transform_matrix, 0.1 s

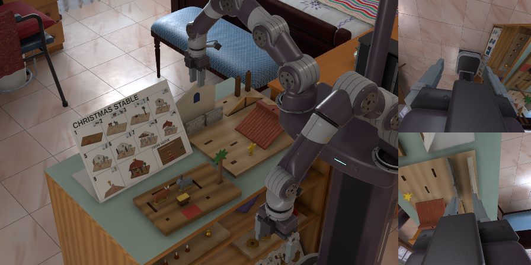R 65 -669 212, 1 1 -100, -3 -100 -1, 36. L 509 144 294, 0 0 -100, 0 -100 0, 94. Base. Camera 1380 829 1523, -52 -59 -62, -75 66 0
right matrix: 0.999 -0.034 0.007 0.065 -0.034 -0.999 0.006 -0.669 0.007 -0.007 -1.000 0.212; gripper: 0.036
left matrix: 1.000 0.000 -0.001 0.509 0.000 -1.000 0.000 0.144 -0.001 0.000 -1.000 0.294; gripper: 0.094
base: 0.000 0.000 0.000

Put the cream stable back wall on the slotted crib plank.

right matrix: 1.000 -0.031 0.002 0.050 -0.031 -1.000 -0.002 -0.695 0.002 0.002 -1.000 0.202
left matrix: 1.000 0.000 0.000 0.510 0.000 -1.000 0.000 0.144 0.000 0.000 -1.000 0.293
